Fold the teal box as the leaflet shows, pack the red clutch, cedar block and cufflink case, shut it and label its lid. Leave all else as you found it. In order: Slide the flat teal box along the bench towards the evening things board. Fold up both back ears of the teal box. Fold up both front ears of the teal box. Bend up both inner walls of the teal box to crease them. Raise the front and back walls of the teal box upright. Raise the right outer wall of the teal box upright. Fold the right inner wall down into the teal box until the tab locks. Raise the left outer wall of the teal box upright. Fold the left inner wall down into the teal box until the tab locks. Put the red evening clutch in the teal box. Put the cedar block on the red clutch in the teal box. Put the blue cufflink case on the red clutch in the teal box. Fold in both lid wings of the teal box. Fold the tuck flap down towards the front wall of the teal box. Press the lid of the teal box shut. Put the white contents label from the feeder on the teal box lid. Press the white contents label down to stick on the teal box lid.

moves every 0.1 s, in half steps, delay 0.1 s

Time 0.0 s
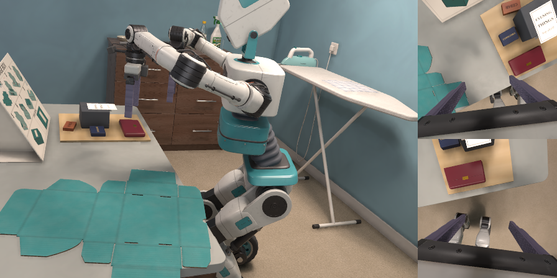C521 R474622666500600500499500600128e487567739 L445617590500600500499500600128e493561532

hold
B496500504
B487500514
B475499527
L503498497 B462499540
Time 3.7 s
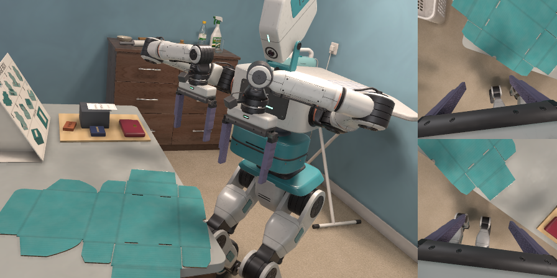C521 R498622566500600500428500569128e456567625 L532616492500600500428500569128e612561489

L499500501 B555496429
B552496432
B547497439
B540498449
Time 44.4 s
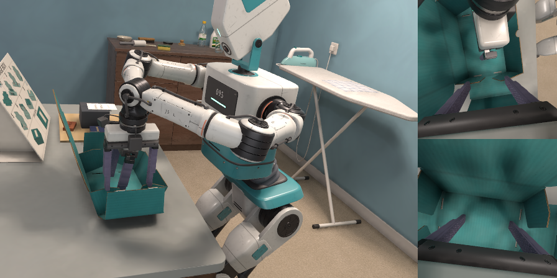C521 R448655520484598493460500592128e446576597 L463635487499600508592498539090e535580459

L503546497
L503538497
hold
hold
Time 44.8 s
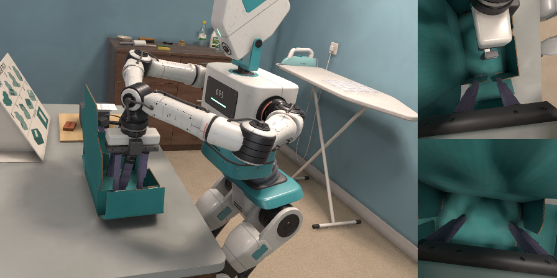C521 R448655520484598493460500592128e446576597 L463637487496600507592501539053e536582458

R497486503 L503540497499500499500
R496448504 L503540497497500500497
R494416503 L503540497497500500500
R497410503499500499500 L504540499499500499500
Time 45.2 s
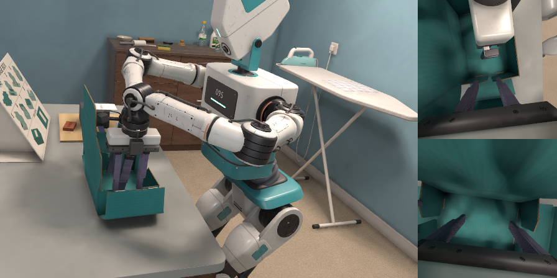C521 R448652520484598493460500592128e446573598 L463637486494600506592503539052e537582458

R497408506490500492500
R494404511481498485496
R486410526477496483500
R477422543475496482492
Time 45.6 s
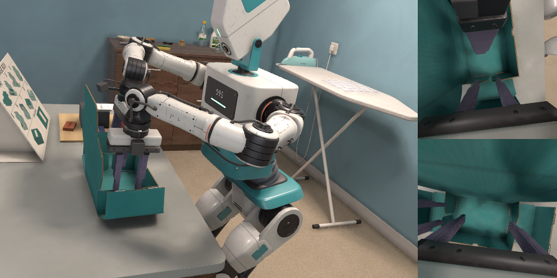C521 R447632522487598487460507591128e444565607 L463638486492600506592505539048e538582458

R469444561477498480500
R462466575478498482496e478520622
R459484580478496482500e486532625
R459496580477496480496
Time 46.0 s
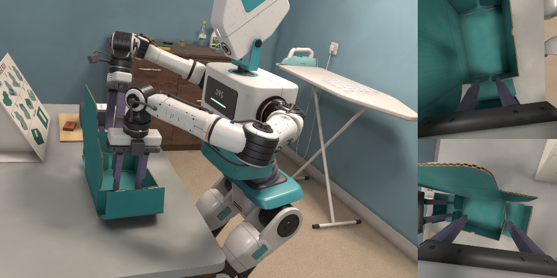C521 R441615535502594467460531586116e438567631 L463638486492600506592505539048e538582457

R461516576477498480500
R464534570478498482500
R469552558478496482500
R477566543478496482500
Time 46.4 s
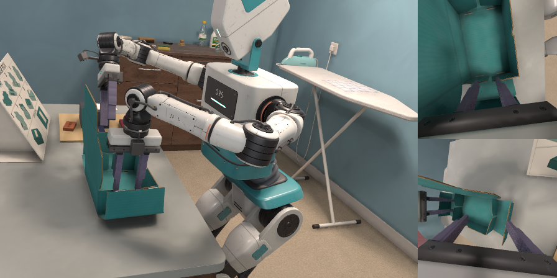C521 R433617553516585450464552578112e439579657 L463638486492600506592505539048e538582457

R488574519478498482500
R497576497478498485500
R507576472486498491500e500534497
R516566456
